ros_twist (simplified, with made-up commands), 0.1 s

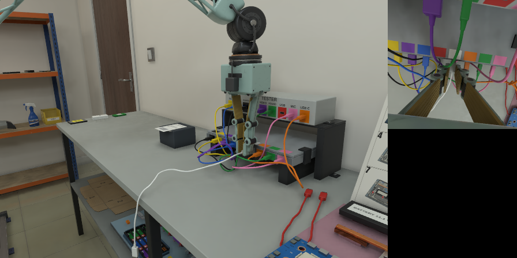R 826 -390 90, 0 0 -100, 0 -100 0, 15. Camera 268 -917 343, 56 79 -25, 81 -59 -4

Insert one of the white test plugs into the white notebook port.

twist: {linear: {x: 0.041, y: 0.001, z: 0.000}, angular: {x: 0.00, y: 0.00, z: 0.00}}
gripper: {position: 0.000}
